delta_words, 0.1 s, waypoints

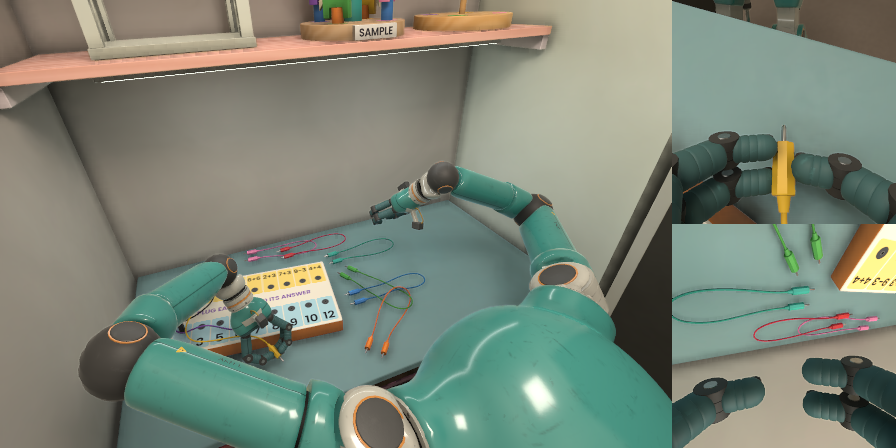R 108 524 846, -53 72 44, -80 -26 -54, 22, tips 0 -20 129, 12 19 131, -12 19 131. L -159 672 514, 44 87 -24, -73 19 -66, 8, tips 0 13 129, 12 -12 131, -12 -11 130. Base. Camera 716, -2 54 84, 100 4 0

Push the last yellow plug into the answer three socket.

R right 1 tipnear 1 cw 1 tipright 1 close 1t500501499i500500500m500500500 L right 1 up 3 near 1 ccw 1 close 8t500491495i500509495m500508496 B500500500
